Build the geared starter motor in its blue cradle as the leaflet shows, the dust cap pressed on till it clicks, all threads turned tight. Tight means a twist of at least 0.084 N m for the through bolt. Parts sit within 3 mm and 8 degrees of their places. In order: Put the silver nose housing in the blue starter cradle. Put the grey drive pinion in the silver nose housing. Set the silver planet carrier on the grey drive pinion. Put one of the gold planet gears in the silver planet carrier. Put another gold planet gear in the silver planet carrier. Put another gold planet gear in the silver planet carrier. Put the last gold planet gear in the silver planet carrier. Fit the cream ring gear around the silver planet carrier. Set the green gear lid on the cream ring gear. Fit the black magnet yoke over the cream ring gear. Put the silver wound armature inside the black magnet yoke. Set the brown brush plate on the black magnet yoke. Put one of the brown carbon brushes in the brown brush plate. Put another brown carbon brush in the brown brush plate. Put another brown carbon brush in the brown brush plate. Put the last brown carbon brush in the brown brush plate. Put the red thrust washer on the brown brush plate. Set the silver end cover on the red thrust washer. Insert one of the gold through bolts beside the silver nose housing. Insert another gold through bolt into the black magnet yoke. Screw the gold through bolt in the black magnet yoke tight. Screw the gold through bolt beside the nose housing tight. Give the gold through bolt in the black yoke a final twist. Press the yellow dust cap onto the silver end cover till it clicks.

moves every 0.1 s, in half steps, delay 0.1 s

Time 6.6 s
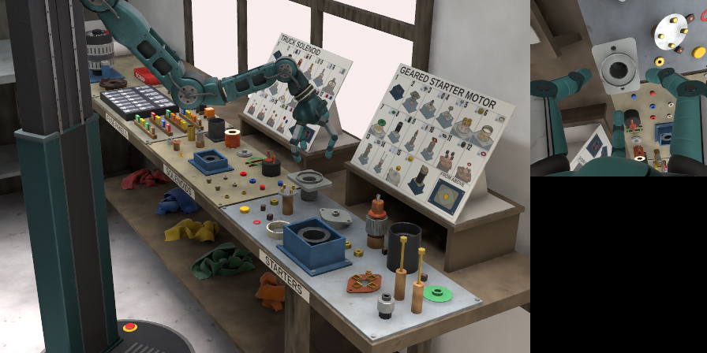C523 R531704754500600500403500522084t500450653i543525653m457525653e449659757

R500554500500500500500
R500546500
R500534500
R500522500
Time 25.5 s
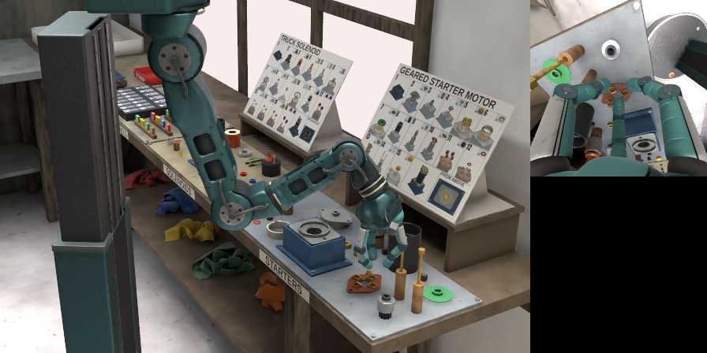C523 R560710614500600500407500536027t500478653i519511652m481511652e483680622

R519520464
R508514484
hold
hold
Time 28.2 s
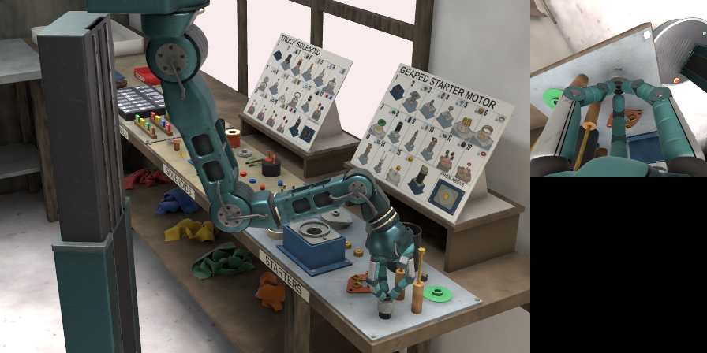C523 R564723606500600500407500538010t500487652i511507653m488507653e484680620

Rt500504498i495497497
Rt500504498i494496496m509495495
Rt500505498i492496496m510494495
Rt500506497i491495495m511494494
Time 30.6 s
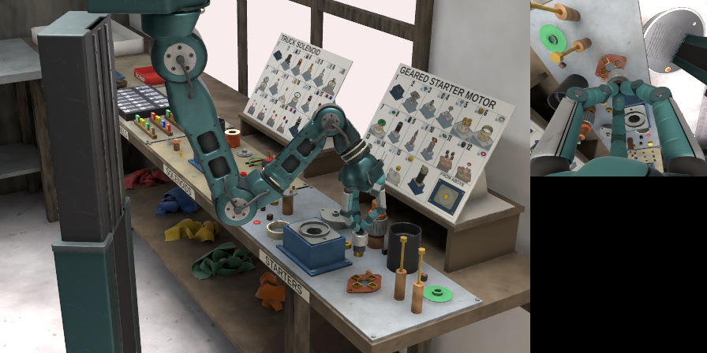C523 R550695633501600500405501531005t500491651i510506651m490506652e484679627

R448498597502492500500
R448502597502494500500
R450504597500494500500
R450510593500494502500
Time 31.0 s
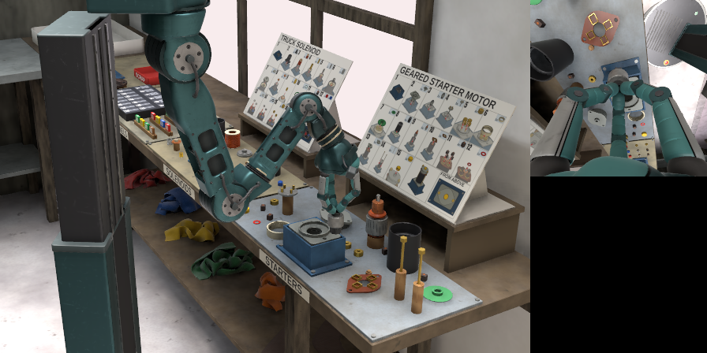C523 R539695654501600500403501525005t500491651i510506651m490505652e478680633

R454516587502496502500
R466520563
R481522538502498500500
R492514516
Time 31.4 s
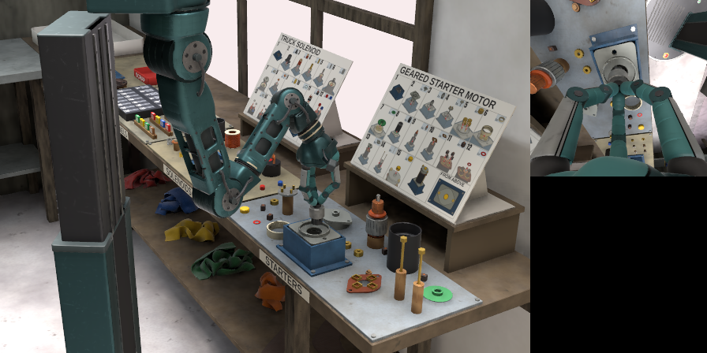C523 R530699671501600500403501523005t500491651i510506651m490505652e475681638

R498504502
hold
hold
R500506500502500502500
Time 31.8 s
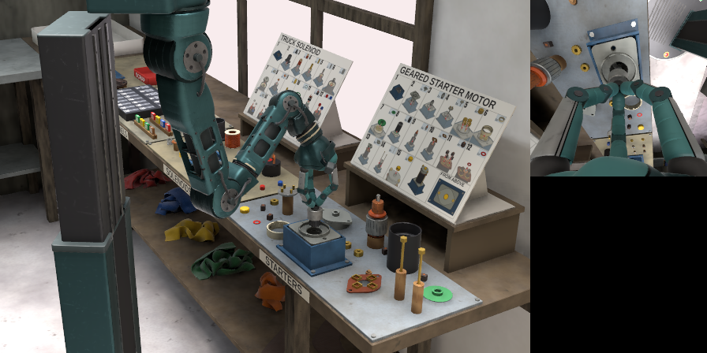C523 R530701672501600500403501522005t500491651i510506651m490505652e473681638

R500514498504500504500
R500528498504500502500
R500536498
R500532498
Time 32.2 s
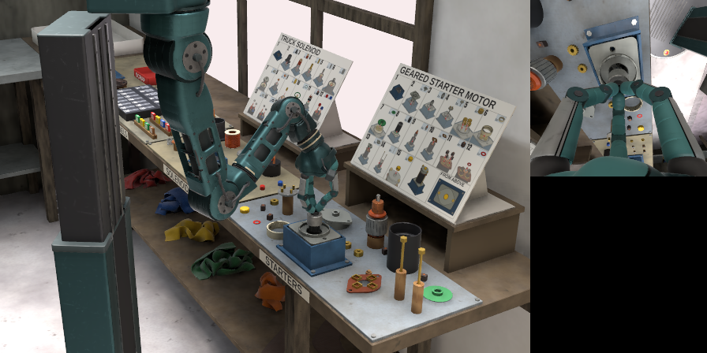C523 R530706672499600502403498522005t500491651i510506651m490505652e472681636

R500522500
R500520502
R498524500
R500530498
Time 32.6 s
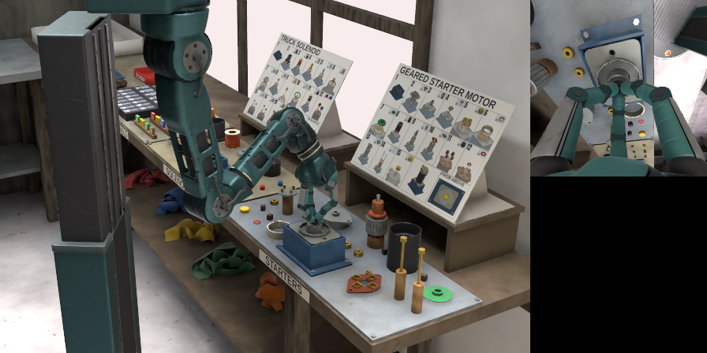C523 R530712672499600502403499522005t500491651i510506651m490505652e470682634

R500532500
R500526500
R500518500
R500508500
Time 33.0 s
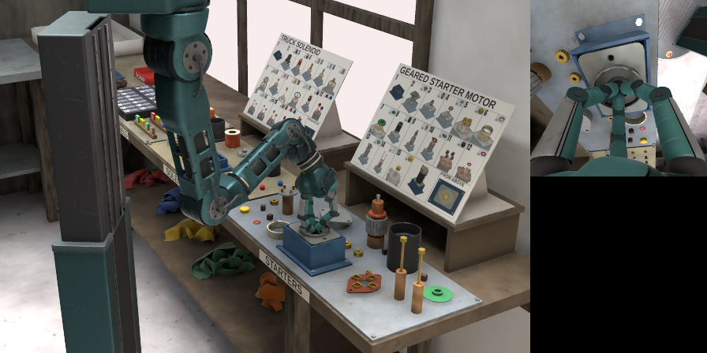C523 R530718672499600502403498522005t500491651i510506651m490505652e468682632

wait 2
Rt500516491i479488485m523487483
Rt500506495i489493492m512493491
Rt500495500i501500499m499501498
R500496500t500491501i505503501m494503500
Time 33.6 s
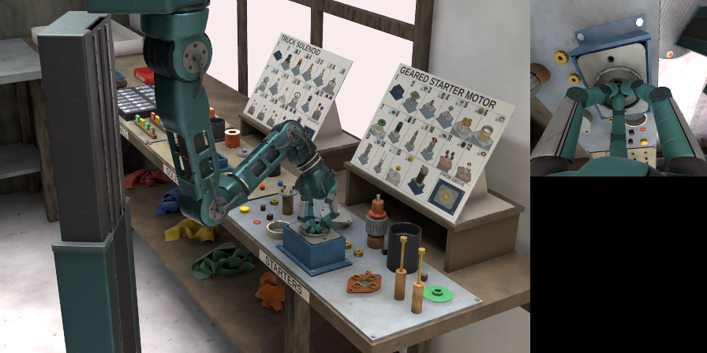C523 R530719672499600502403499522005t500491651i510506651m490506652e468682631

R500486500t500491502i506504502m493504501
R500476498t500495502
R500472500i502501501m498501501
R500472500
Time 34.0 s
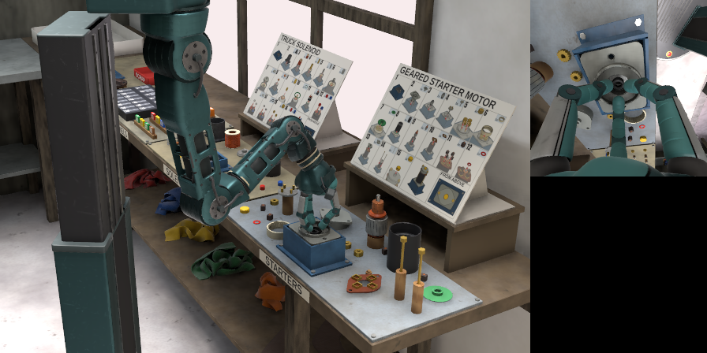C523 R530715672499600503403499522020t500482653i515509653m484509652e468682632

R500482500
hold
hold
hold
R496498516t500495500i504503500m496502500
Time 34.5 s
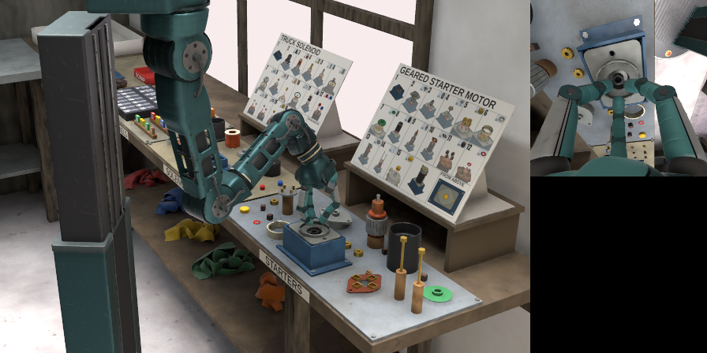C523 R530712672499600503403499522020t500482653i516509653m484509653e470682633

R491498536500498500500t500490500i509505500m491505500
R485498560t500485500i513508500m487508500
R480498580498496500500t500484500i515509500m485509500
R478496591498494500500
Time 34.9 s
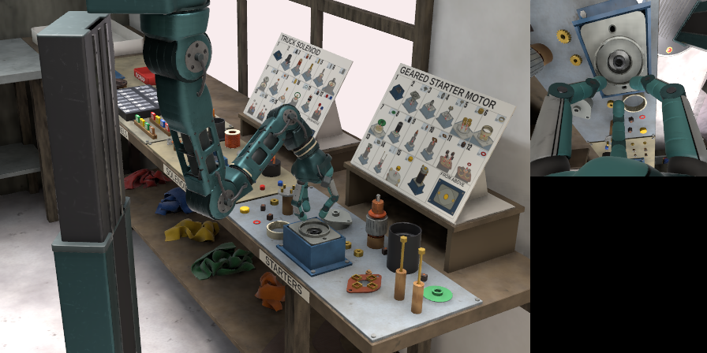C523 R527712682499600502402499521043t500469653i525515653m475515653e471681637

R476496597500494500500
R476496597500496500500
R476496595500496500500
R478494595500494500500
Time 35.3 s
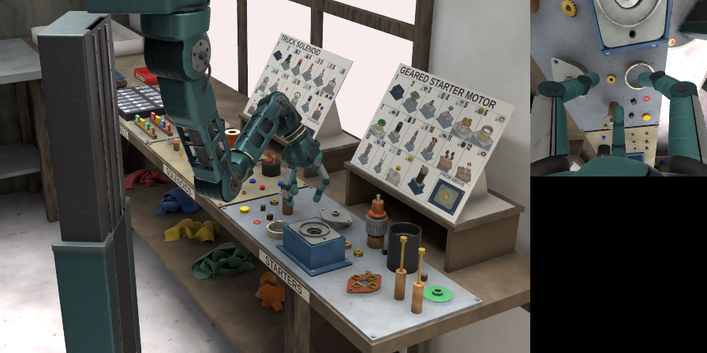C523 R522711703500600501402499517061t500461653i534520653m466519653e474677650

R478496595500494500500
R478496591500494500500
R478496585
R482496566500498500500
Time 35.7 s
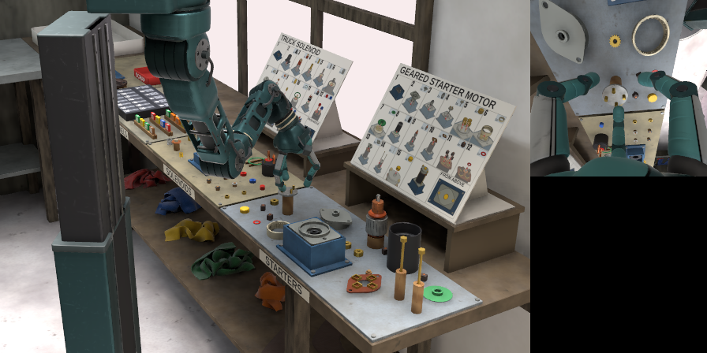C523 R517710723500600500401500513062t500461653i534520653m466520653e476670665

R489496544500498500500
R495498522
hold
hold
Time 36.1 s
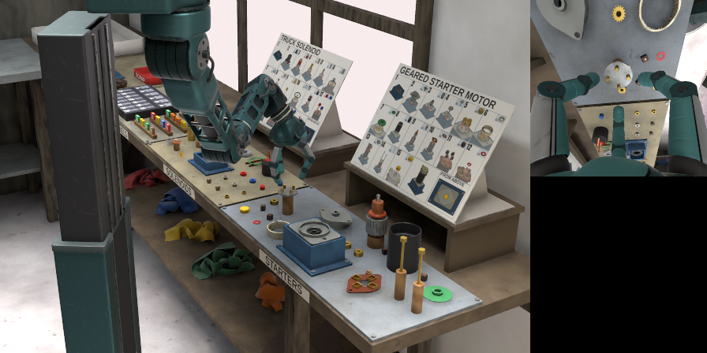C523 R515710732500600499401500512062t500461653i534520653m466520653e476665673

hold
R502512496
R504526494
R502536496
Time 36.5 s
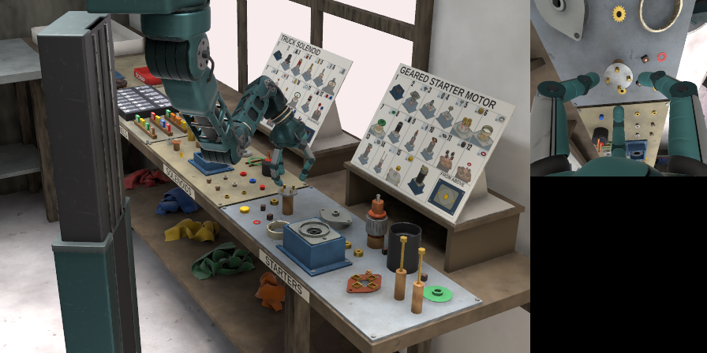C523 R515711731500600500401500512062t500461653i534520653m466520653e476665673

R500538498502500498500
R500530498
R500520500500500500500
R500510500
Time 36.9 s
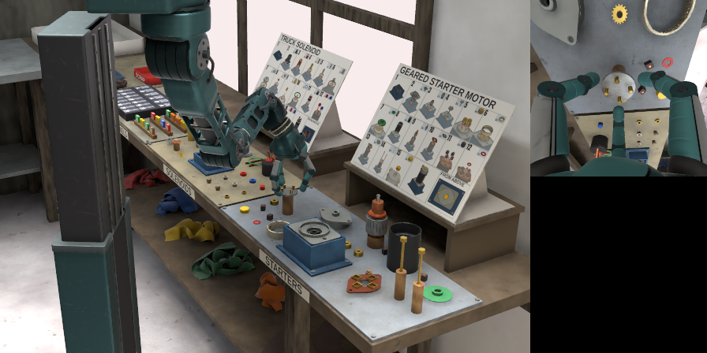C523 R515719731500600500401500512062t500461653i534520653m466520653e476666671

R500504500
hold
hold
Rt500504500i497498500m503498500
Rt500506500i495497500m505497500
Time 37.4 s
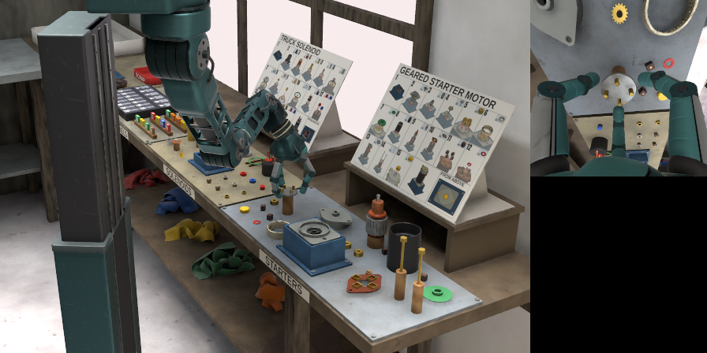C523 R515720731500600500401500512061t500461653i534520653m466520653e476666671

Rt500506500
Rt500506500i495497500m505497500
Rt500506500i495497500m505497500
Rt500501500i495497500m505497500
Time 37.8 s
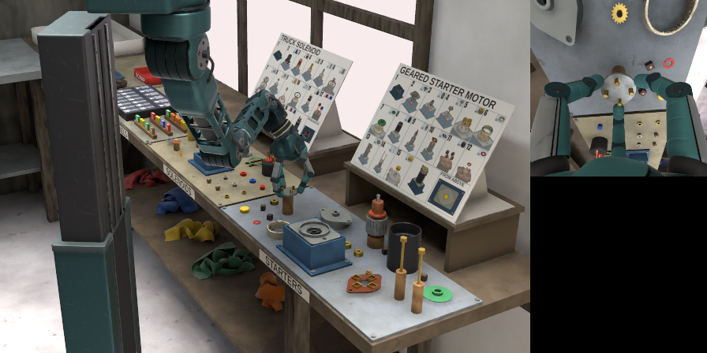C523 R515720731500600500401500512048t500468653i528516653m471517653e476666671

Rt500506498i494496498m506496498
Rt500507497i492496497m508496497
hold
Rt500505499i494496498m506496498
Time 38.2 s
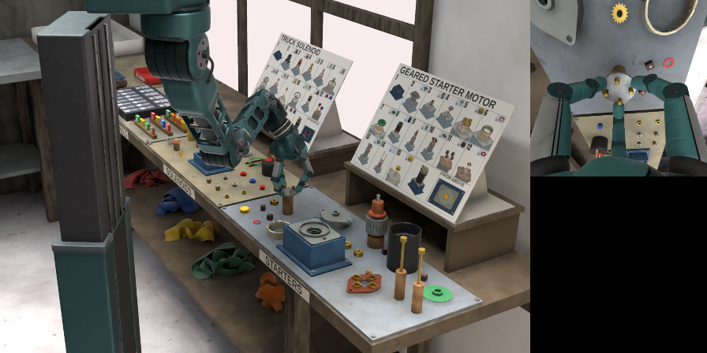C523 R515719731500600500401500512039t500474651i524514652m475514652e476666671

Rt500504500i493496498m507496498
Rt500505499i492495497m508495497
Rt500506498i491495496m510494496
Ri490494496m511494496
Rt500507497i489493495m512493495
Rt500508497i487493495m513493495
Rt500509496i486492494m514492494
Rt500510496i485492494m515491494
Rt500511496i484491493m516491493
Rt500512495i483490492m517490492
Ri482490492m518489492
Rt500513494i481489491m519489491
R500502500t500514494i480488490m520488490
R500498500t500515493i479488489m521488489
R500494500t500516493i478487489m522487489
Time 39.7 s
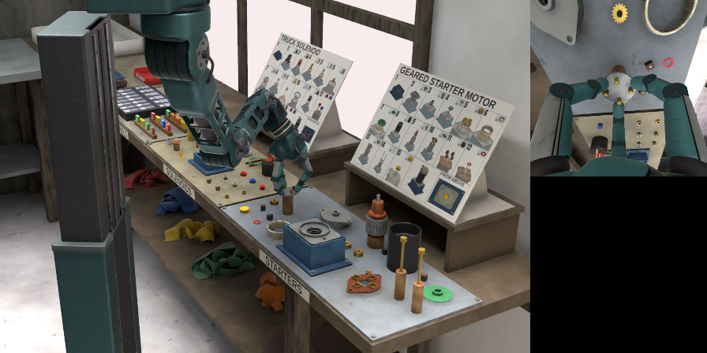C523 R515719731500600500401500512038t500475651i524514652m475514652e476666671

R500488500t500517493i477487488m523486488
R500484498t500518492i476486487m524486487
R500478498i475486486m525485486
R500466500t500519491i474485486m526485486
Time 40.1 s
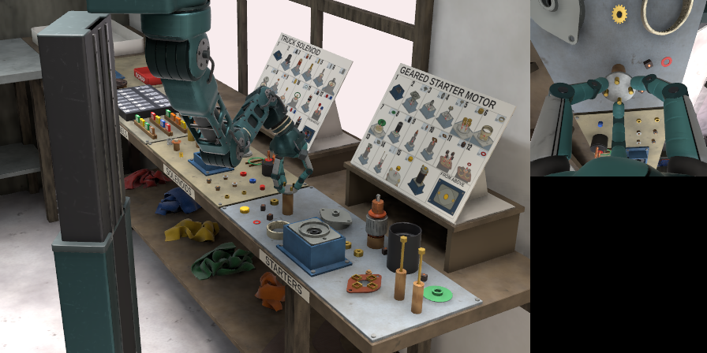C523 R515717731500600500401500512038t500475651i524514652m475514652e476666671

R500456500t500520491i473484485m527484485
R500452500t500521490i472484484m528484484
R500452500t500522489i471483483m529483483
R500450500i470483482m530483482
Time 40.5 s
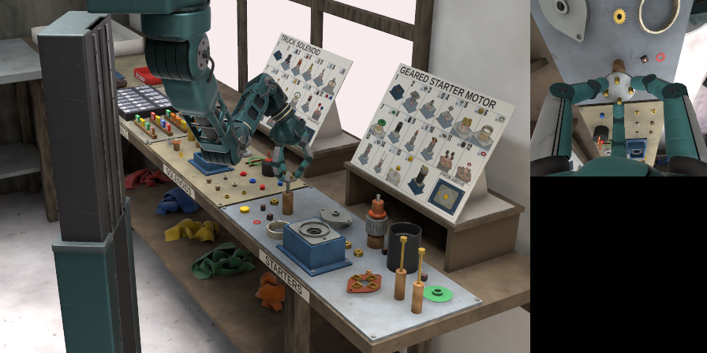C523 R515707731500600500401500512038t500475651i524514652m475514652e476665672

R500450498t500523488i470482481m531482481
R502452492t500524487i469482480m532482480
R505454478t500525487i468481479m533481479
R513464448
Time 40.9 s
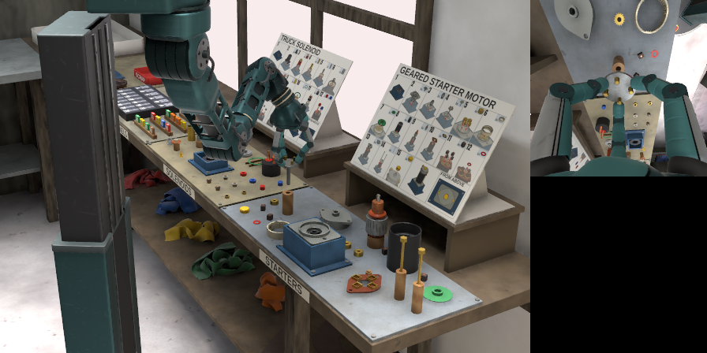C523 R516696730500600500401500512038t500475651i524514652m475514652e477663674

R520480418
R524492405
R524502401
R522508401
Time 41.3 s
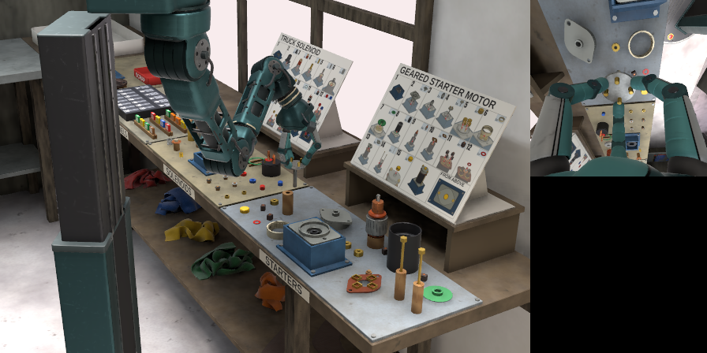C523 R520693712500600501401500512038t500475651i524514652m475514652e478669665

R522510403
R524512403
R524512403
R522512407
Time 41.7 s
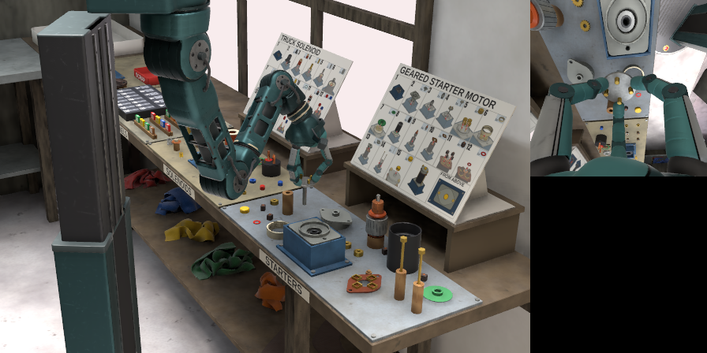C523 R525695690500600501401500512038t500475651i524514652m475514652e477676651

R520512412
R516508432
R511504456
R505502478
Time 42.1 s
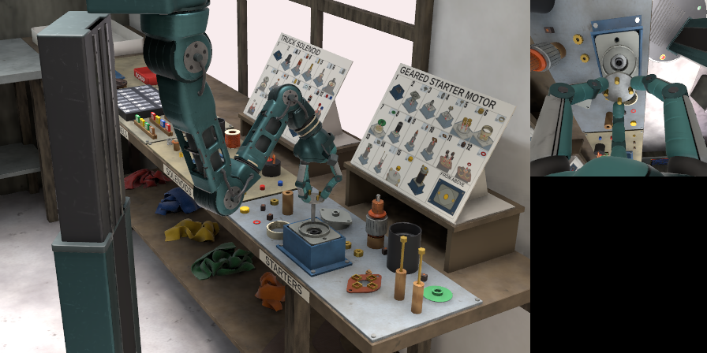C523 R529697673500600501401500512038t500475651i524514652m475514652e475680639

hold
hold
R500512500498500498500
R500522500
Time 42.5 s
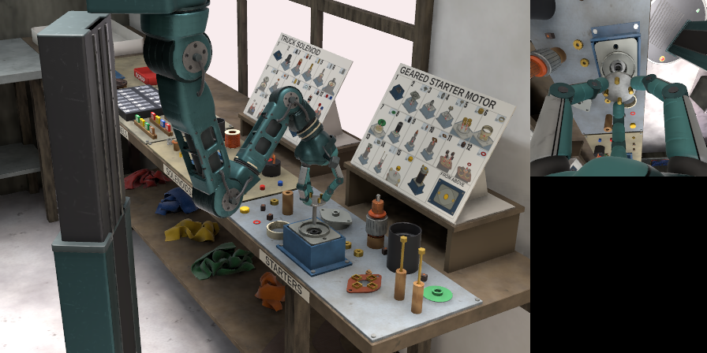C523 R530698672500600500401500512038t500475651i524514652m475514652e474681638

R500522500
R502520500
R500524500
R500528500
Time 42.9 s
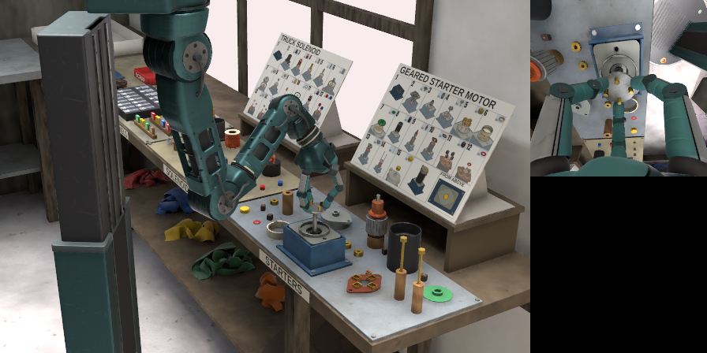C523 R530703672501600499401501512038t500475651i524514652m475514652e472681636

R500538498
R500546498
R500542500
R500532500
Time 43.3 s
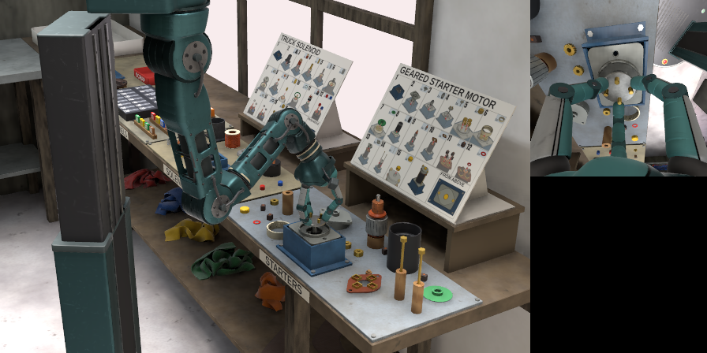C523 R530712672501600499401501512038t500475651i524514652m475514652e469682633

R500524500
R500516500
R500508500
hold
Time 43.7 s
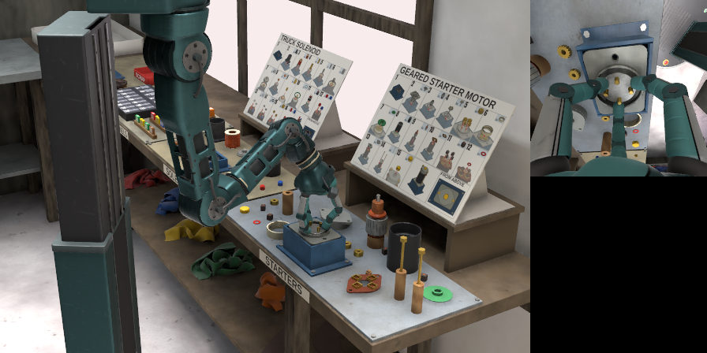C523 R530717672501600499401501512038t500475651i524514652m475514652e468683631

hold
R500500498t500522489i471483482m530483482
Rt500510495i483490492m517490492
R500498498t500496500i499500499m502499499
R500496498t500491501i505503500m496503500
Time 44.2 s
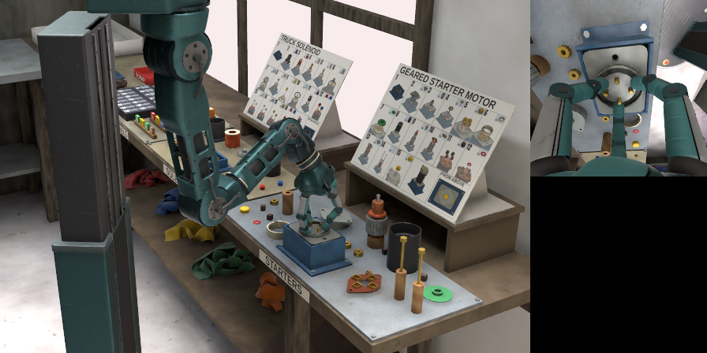C523 R530717672501600500401501512038t500475651i524514652m475514652e467683631

R500488500t500490502i506504501m495503501
R500480500m494503501
R500476500t500498500m498501500
R500476500
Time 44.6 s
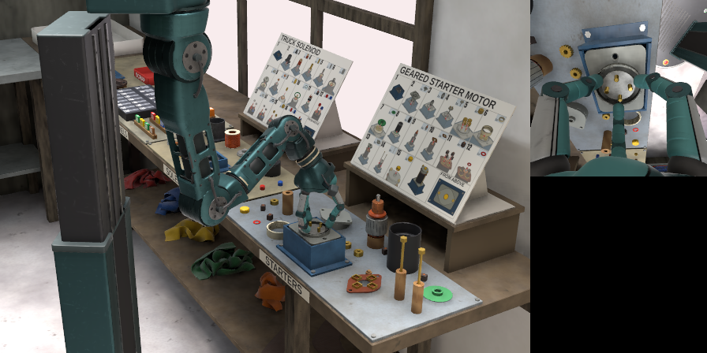C523 R530714671501600500401501512051t500466653i529517653m471517652e468682632

R500484500i500500499
hold
hold
hold
